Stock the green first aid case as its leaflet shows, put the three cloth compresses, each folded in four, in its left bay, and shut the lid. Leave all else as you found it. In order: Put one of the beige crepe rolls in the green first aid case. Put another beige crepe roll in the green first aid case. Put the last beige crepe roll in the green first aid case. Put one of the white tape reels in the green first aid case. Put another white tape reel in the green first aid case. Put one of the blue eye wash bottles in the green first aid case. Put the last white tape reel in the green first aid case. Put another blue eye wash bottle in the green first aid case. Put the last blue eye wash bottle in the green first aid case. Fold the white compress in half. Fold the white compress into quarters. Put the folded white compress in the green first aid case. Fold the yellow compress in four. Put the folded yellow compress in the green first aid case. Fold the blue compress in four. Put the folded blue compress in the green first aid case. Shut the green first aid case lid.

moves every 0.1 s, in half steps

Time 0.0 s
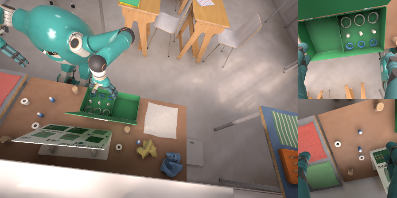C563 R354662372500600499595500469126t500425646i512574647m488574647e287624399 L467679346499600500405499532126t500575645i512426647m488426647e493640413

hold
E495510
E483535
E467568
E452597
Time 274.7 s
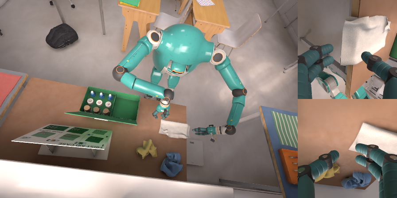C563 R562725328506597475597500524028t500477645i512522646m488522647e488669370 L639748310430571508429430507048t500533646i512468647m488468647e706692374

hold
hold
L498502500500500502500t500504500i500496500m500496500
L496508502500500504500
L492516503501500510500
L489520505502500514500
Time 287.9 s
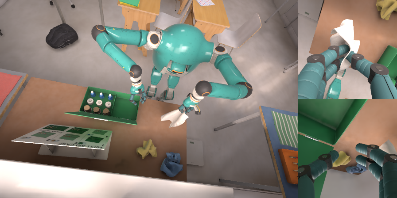C563 R522707345521590463587500549031t500475645i512523646m488523647e456647418 L586682325499599490403497474000t500504646i512495648m488497647e658642345

R514498496498490496500i500510500m500510500 L504500498500484500500
R519498494497486494500 L503500496500476500500
R523498491495484493500 L505498495500472500500
R523498493495482493500 L505498495500470500500
R525498493495480493500 L505500495500470500500
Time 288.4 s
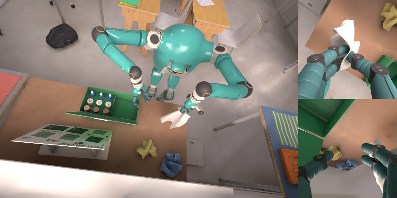C563 R528706343532588463579497561048t500467645i512532646m488532647e456648417 L587682324502599490412497452000t500504646i512495648m488497647e658641346

R525498493495480493500 L505500495500470500500e500482504
R525498493495482493500 L505500495500468500500e501474506
R525498491495482493500 L507498495500468500500
R525498491495482493500 L505498495500470500500
R525498491495482493500e503502490 L505500493500470500500
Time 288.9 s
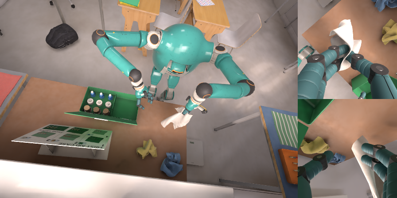C563 R535706341544583466567495574048t500467645i512532646m488532647e456651414 L589682323505599491430497429000t500504646i512495648m488497647e658638347

R525496493495482491500 L505500495500470500500
R527496493495480491500 L507500495500468500500
R525498493495480493500 L507500495500468500500
R525498491495482493500 L505498495500470500500
R525498491495482493500 L506498497500470500500
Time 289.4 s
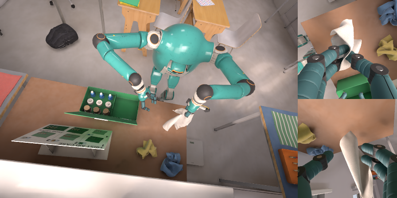C563 R543705339556578471552494585048t500467645i512532646m488532647e457653410 L591682322507599492454496411000t500504646i512495648m488497647e657637347

R525498491495482493500 L506500499500470498500
R527498493495482493500 L508500497500468498500
R525496491495482493500 L506500497500468500500
R525496491495482493500 L506500497500470500500
R525498491495482493500 L506500497500470500500
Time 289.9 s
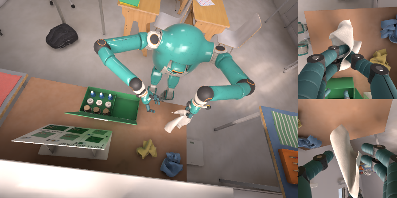C563 R550704337565573478536495593048t500467645i512532646m488532647e459659404 L593682321510599495482497402000t500504646i512495648m488497647e657636347

R525498491495482491500 L506500499500468500500
R525498493495480491500 L508500499500468500500
R525498493493480493500 L508500497500470500500
R527498491493482493500 L508500497500470500500
R525498491495484493500 L506500497500472500500e502490504
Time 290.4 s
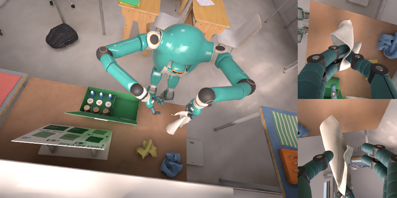C563 R557703335574566487518499598048t500467645i512532646m488532647e462665398 L595682321510599498511497401000t500504646i512495648m488497647e658636347

R521498493497486494500e514514478 L506500497500474500500
R516496496498488496500e508504485 L504500500500480500500
R510498497498492498500e505504491 L502498500500488500500
hold
hold
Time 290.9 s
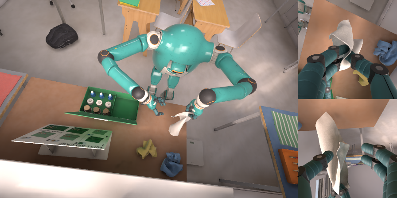C563 R560703334576564492511500599048t500467645i512532646m488532647e465668394 L595682320511599499523497403000t500504646i512495648m488497647e658635347

hold
hold
hold
hold
hold
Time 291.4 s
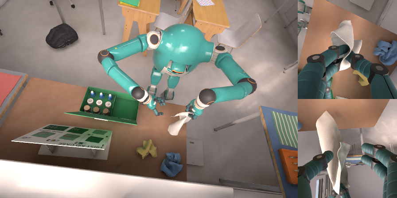C563 R560703334576564492511500599048t500467645i512532646m488532647e465668394 L595682320511599499523497403000t500504646i512495648m488497647e658635347

hold
hold
hold
hold
hold
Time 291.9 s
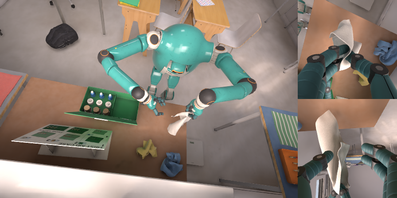C563 R560703334576565492511500599048t500467645i512532646m488532647e465668395 L595682321511599499523497403000t500504646i512495648m488497647e658635347

hold
hold
hold
hold
hold
hold
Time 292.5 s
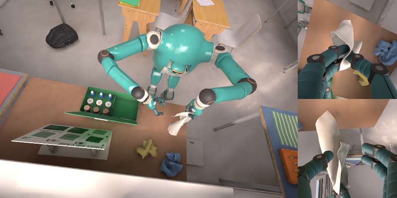C563 R560703334576565492511500599048t500467645i512532646m488532647e465668395 L595682321511599499523497403000t500504646i512495648m488497647e658635347

hold
hold
hold
hold
hold
hold
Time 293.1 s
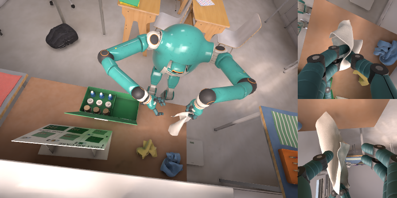C563 R560703334576565492511500599048t500467645i512532646m488532647e465668395 L595682320511599499523497403000t500504646i512495648m488497647e658635347

hold
hold
hold
hold
hold
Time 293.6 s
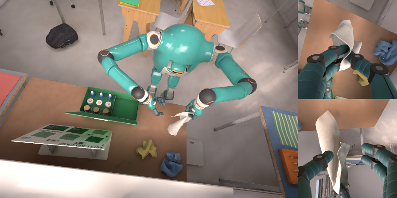C563 R560703334576565492511500599048t500467645i512532646m488532647e465668395 L595682320511599499523497403000t500504646i512495648m488497647e658635347

hold
hold
hold
R504500498500498500500t500504500i500496500m500496500
R509504493500496500500t500505500i500495500m500495500
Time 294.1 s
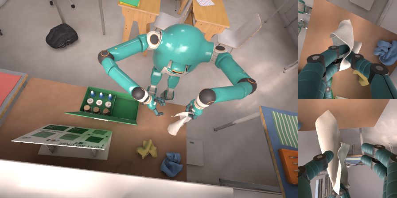C563 R561703334576564492510500599045t500468645i512531647m488531647e465668394 L595682321511599499523497403000t500504646i512495648m488497647e658635347

R519508490500492498500t500505500m500495500
R527510487500490498500t500505500i500495500m500495500
R530510482500488500500t500502500i500498500m500498500
R534512480500486500500t500508498i500494499m500494499
R534514480500486500500t500502500i500499500m500498500
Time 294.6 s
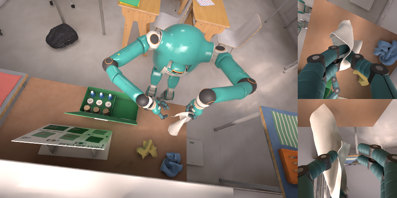C563 R569706330577564501499500600031t500476645i512524646m488524646e472673386 L595682321511599499523497403000t500504646i512495648m488497647e658635347

R534514482500486500500t500507499i500495499m500494499
R534514484500488500500t500498501i500500501m500501500
R535514486500490500500e534506468
R535512490498492500500
R536512496498494500500i500501500
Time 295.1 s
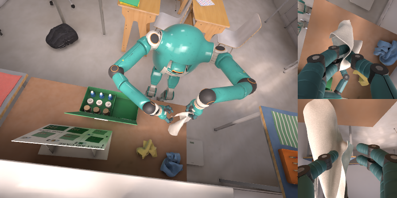C563 R578709326576564509489500599031t500476645i512524647m488524646e481677377 L595682320511599499523497403000t500504646i512495648m488497647e658635347

R536512500
R532510502
R522508501
R514504502
hold
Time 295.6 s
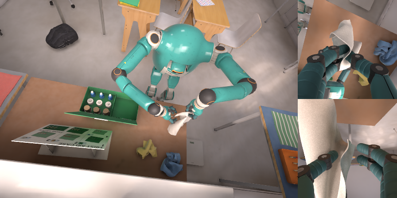C563 R585711327576564509488500599032t500475645i512524647m488524646e486679374 L595682320511599499523497403000t500504646i512495648m488497647e658635347

hold
hold
hold
hold
hold
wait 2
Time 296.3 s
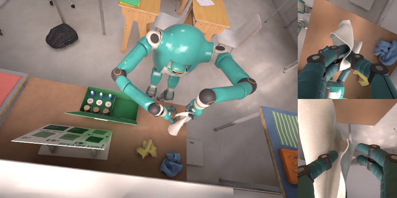C563 R585711327576564509488500599032t500475645i512524647m488524646e486679374 L595682320511599499523497403000t500504646i512495648m488497647e658635347

hold
hold
hold
hold
hold
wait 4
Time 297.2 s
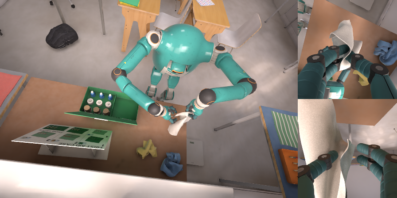C563 R585711327576564509488500599032t500475645i512524647m488524646e486679374 L595682320511599499523497403000t500504646i512495648m488497647e658635347

hold
hold
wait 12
Rt500505500i500495500m500496500
hold
Rt500505500i500495500m500496500
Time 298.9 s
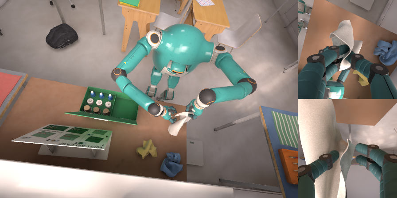C563 R585711327576564509488500599026t500479645i512521647m488522646e486679374 L595682321511599499523497403000t500504646i512495648m488497647e658635347

Rt500505500i500495500m500496500
Rt500505500i500495500m500496500
Rt500505500i500495500m500496500
Rt500505500i500495500m500496500
Rt500505500i500495500m500496500
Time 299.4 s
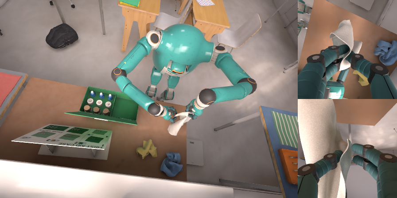C563 R585711327576564509488500599013t500486645i512514647m488516646e486679374 L595682321511599499523497403000t500504646i512495648m488497647e658635347

Rt500505500i500495500m500496500
Rt500505500i500494500m500496500
Rt500505500i500494500m500496500
Rt500505500i500494500m500496500
Rt500505500i500494500m500496500
